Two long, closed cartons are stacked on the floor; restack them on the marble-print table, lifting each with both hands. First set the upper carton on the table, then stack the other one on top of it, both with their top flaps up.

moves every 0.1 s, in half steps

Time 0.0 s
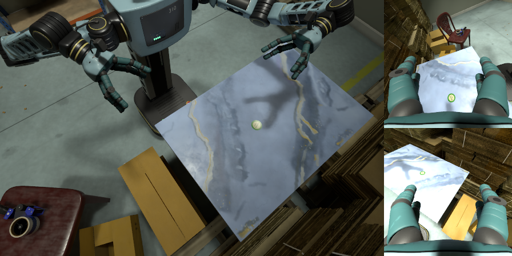C568 R463616326577552464463490407112t519434631i519566631m481566631r481434631e360628370 L575622357425541448457530585111t519566631i519434631m481434631r481566631e581641440

R499498503 L499498503
R500498500
R504490495499500498500
R511476487500498496500e512492475
R520460478500496491500e521490459
R529444466504494486500e529486445
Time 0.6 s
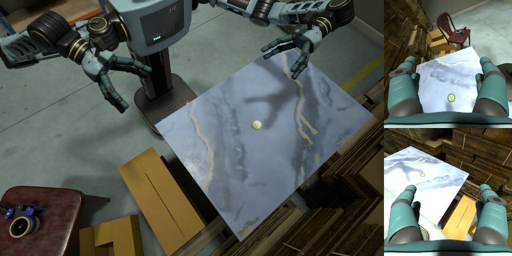C568 R464613324579551465464491407112t519434631i519566631m481566631r481434631e361627366 L575622357425541448457530585111t519566631i519434631m481434631r481566631e581640440

R538432452506494478500e539492433
R541424437513494470500e553506421
R537422418519496460500e560524414 L499500503
R525430395530498451500e568548415 Le497500499
R504450366543504442500e571574422 Le497500499
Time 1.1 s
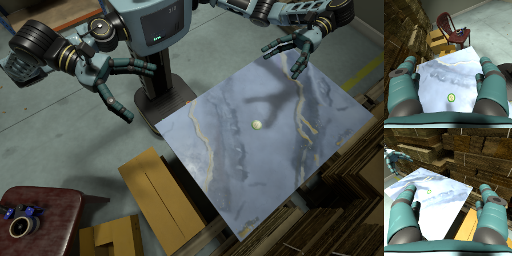C568 R472597310590536474468510406112t519434631i519566631m481566631r481434631e373629349 L575622357425541448457530585111t519566631i519434631m481434631r481566631e581641440

R472490333556512435500e571600438
R433544302568522433500e564624463
R392612283579532432500e554640491
R356684287587540434500e544648517
R327750310590548439500e533646544
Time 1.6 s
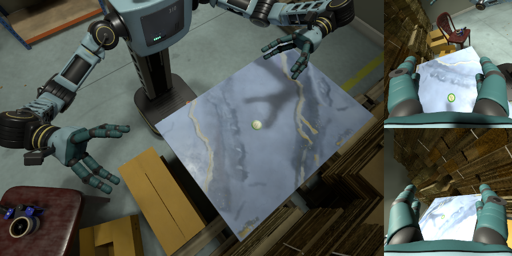C568 R458608269595504470475567430112t519434631i519566631m481566631r481434631e386654342 L575622357425541448457530585111t519566631i519434631m481434631r481566631e581641440

R307798352590552448500e521634564
R303818407586554457500e511616578
R310810461578552467500e504596582
R330776502566548475500e500574580
R361724526552538483500e496552568
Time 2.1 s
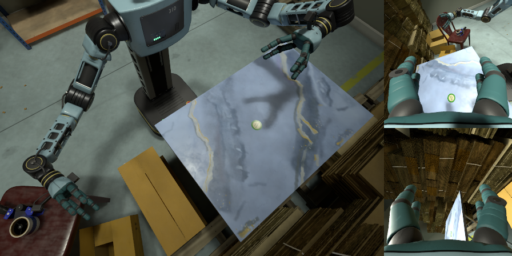C568 R418671248579503438489599490112t519434631i519566631m481566631r481434631e389679357 L575622357425541448458530585111t519566631i519434631m481434631r481566631e581641440

R401658531537528489500e496534550
R445590524522516495500
R477538512
hold
R499500503
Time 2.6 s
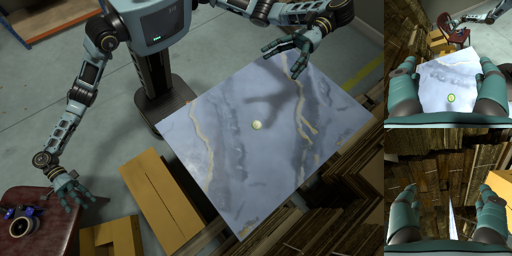C568 R404693252571510430494599508112t519434631i519566631m481566631r481434631e388683364 L575622357425541448457530585111t519566631i519434631m481434631r481566631e581641440

hold
hold
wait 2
R500494504
hold
hold
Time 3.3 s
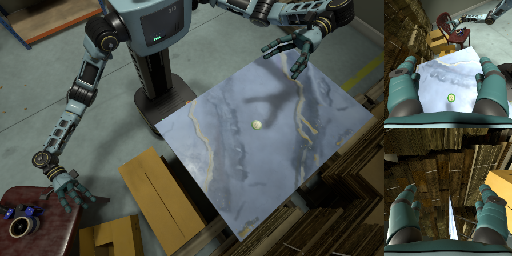C568 R404692252571511430493599508112t519434631i519566631m481566631r481434631e388683364 L575622357425541448457530585111t519566631i519434631m481434631r481566631e581641440

hold
hold
L481510494500498496500
R501498502 L457522485499496489500
L428538473498492483500
L408548469497490479500
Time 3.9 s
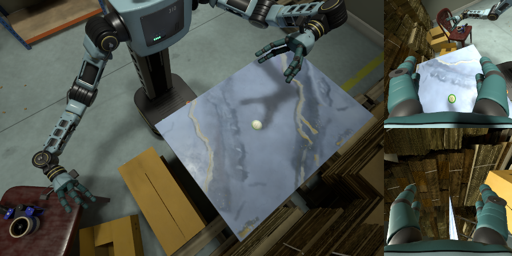C568 R404692252571511430493599508112t519434631i519566631m481566631r481434631e388683364 L569625355429545446457533584111t519566631i519434631m481434631r481566631e581644441

L393558467497492474500
L383562470496492472500
L380562477495494473500e494532506
L378564480493496474500e492528502
L377564488492500477500
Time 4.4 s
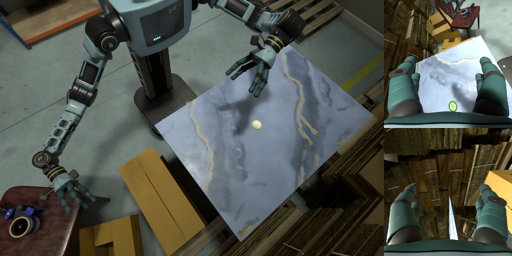C568 R404693252571511430493599508112t519434631i519566631m481566631r481434631e388683364 L546639347442557441460543581111t519566631i519434631m481434631r481566631e580652442

L377564492492502477500
L377564497490504478500
R499500503 L376564499489504476500
L377564504488506479500
R501498502500498500500 L379564507487508480500
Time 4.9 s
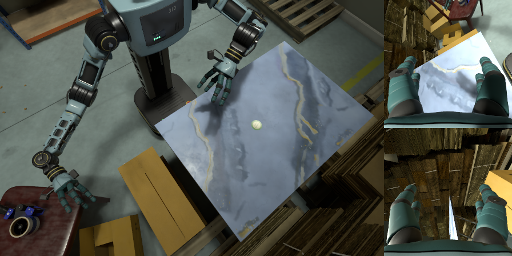C568 R404693252571511430493599508112t519434631i519566631m481566631r481434631e388683364 L519653346452562438470555578111t519566631i519434631m481434631r481566631e576658439

R501498502 L379564512485510481500
L380566513483512482500
L381564515481512483500
L380566518481514486500
L381566520479514486500
